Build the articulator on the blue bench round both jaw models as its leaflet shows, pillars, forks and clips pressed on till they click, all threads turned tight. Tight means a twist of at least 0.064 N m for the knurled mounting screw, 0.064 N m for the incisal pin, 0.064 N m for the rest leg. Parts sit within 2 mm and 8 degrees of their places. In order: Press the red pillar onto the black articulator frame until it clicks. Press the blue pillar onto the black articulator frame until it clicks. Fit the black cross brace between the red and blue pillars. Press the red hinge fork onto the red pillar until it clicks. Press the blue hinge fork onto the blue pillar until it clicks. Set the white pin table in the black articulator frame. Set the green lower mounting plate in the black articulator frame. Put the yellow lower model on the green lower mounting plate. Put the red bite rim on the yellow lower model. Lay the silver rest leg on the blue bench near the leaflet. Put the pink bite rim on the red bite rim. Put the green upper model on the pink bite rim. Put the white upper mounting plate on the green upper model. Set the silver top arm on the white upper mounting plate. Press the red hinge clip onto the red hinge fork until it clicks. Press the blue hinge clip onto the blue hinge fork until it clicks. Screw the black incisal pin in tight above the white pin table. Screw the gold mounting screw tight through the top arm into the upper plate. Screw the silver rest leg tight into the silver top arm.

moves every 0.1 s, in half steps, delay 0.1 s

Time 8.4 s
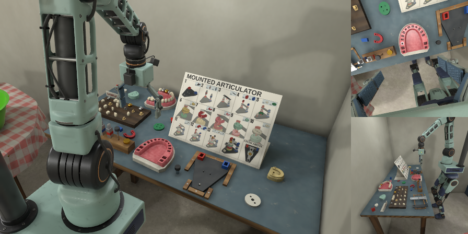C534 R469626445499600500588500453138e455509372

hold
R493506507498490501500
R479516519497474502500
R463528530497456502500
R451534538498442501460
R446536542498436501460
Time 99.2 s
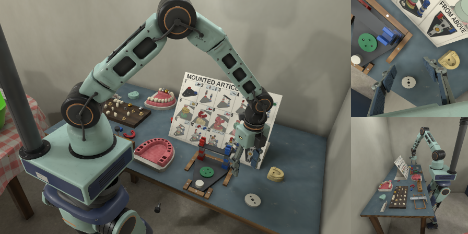C534 R568666419501600501587499550076e503537412

R597504518499454498500
R591510520497456499500
R573514518498464501500
R555516516500472500500
R528510510499486498500
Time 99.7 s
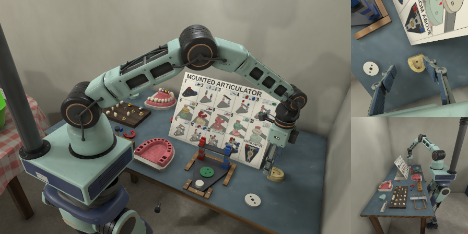C534 R592668424499600500559501581076e516557411

hold
R501498502501500497500
hold
R500502500
R502514503
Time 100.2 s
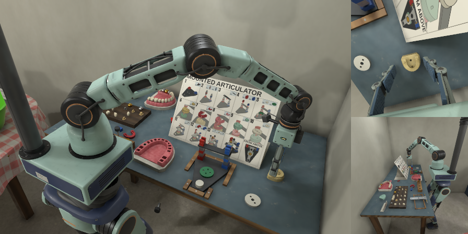C534 R596669425500600500553500585076e518561412

R503526505
R503532505
R502530503
R501530502
R500528500
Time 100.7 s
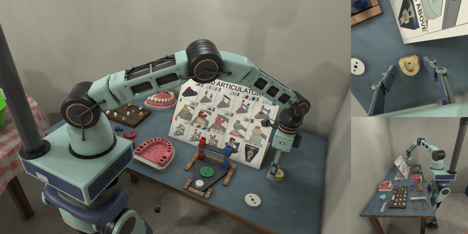C534 R597675426500600500554500584076e520565412

R500518500
hold
R500500500
R500500500500502500478
hold
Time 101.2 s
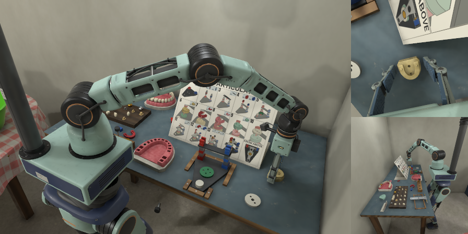C534 R597679426500600500554500584076e521567413

hold
hold
hold
hold
R500500500500500500495
hold
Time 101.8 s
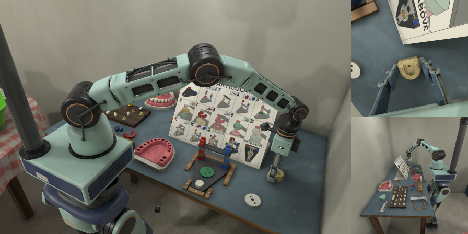C534 R597679426500600500554500584057e521567413

hold
hold
hold
R499482498
R493466497500504500500
R474464491499518498500
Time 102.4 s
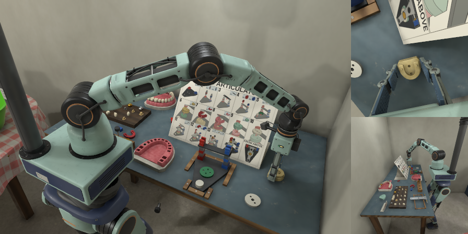C534 R597677426500600500555500584057e521566412

R450474483499534498500
R427476477498548501500
R414478476498556501500
R406484482498560501500
R401488485499562503500
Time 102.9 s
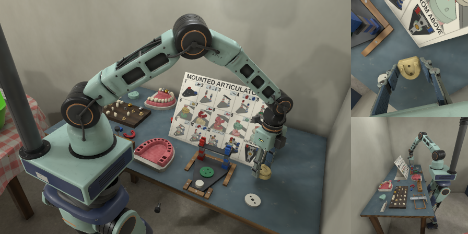C534 R582671421501600499580500560057e511548412

R401490493499560503500
R400494498499562503500
R399498508499564503500
R403502518499564503500
R408506529501564502500
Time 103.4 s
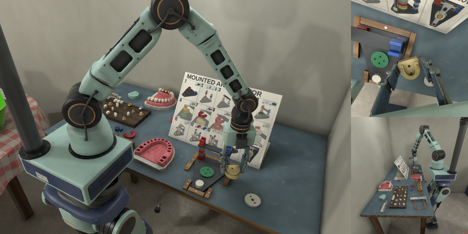C534 R554668420499600499600501504057e497532417

R414506534503560501500e462474536
R433508529502548499500
R454508522500534500500
R476504511501518502500
hold
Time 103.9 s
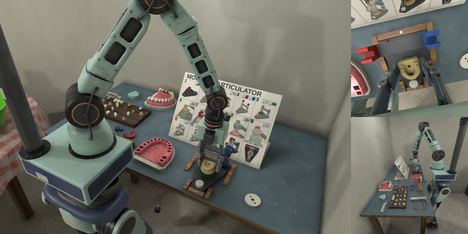C534 R534670427500600500590500456057e488525426

R500500500
hold
hold
hold
R501506502497502499500
R504510502
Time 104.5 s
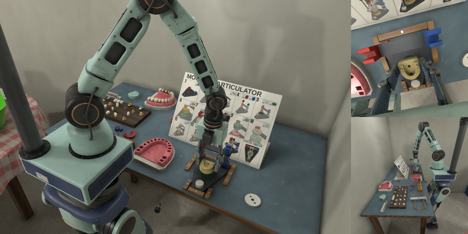C534 R533670427499600501589501454057e488525426

R503510501
R500508500
R500508500
R500508500
R500508500
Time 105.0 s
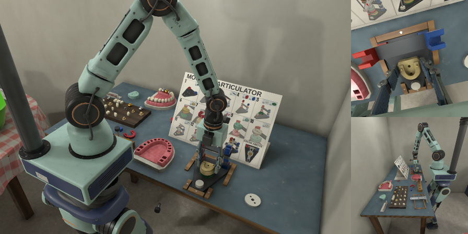C534 R533673428499600499588500453057e490527427

R500506500
R500504500
hold
hold
R500502500498500501513
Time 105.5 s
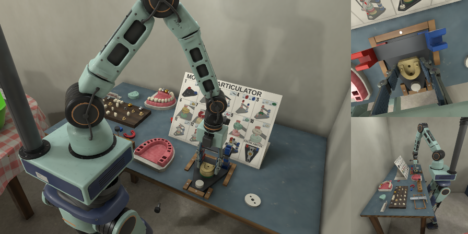C534 R533674428499600500588501453057e491528427

R500500500
hold
hold
hold
hold
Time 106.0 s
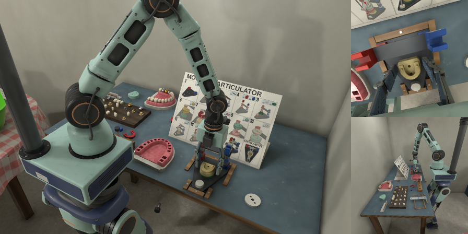C534 R533674428499600499588501453070e491528427

hold
R500476500
R498452501
R491448501499498498500
R483456504499496498500
R462464516500490500500
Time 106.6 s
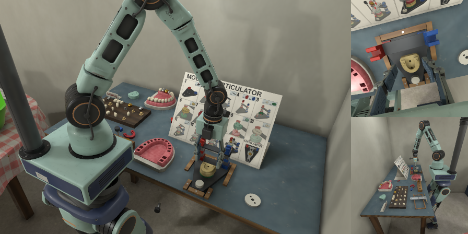C534 R532665428500600499589500454070e484523427

R438472526498484501500
R423476536498478501500
R414482544500474500492
R411488551500472500500
R415492553498472501500
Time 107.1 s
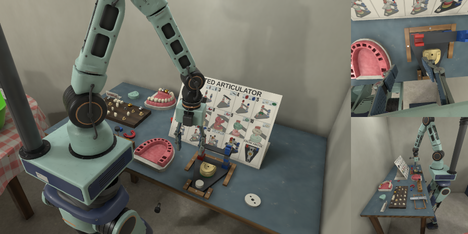C534 R513658437501600498596499472068e468515426

R418498558499470503500
R420502564501470502500
R422506567501468502500
R424508569501468502500
R427512571502468503500
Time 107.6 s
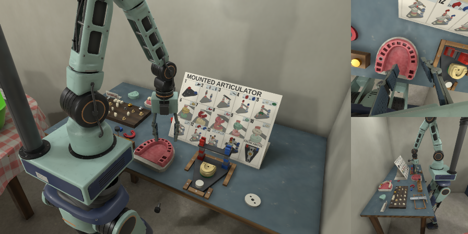C534 R490658454501600497600499501062e457511429

R427516571502468503500
R427518571502466503500
R428520568502466503500
R426524565504466502500
R425526563504468502500
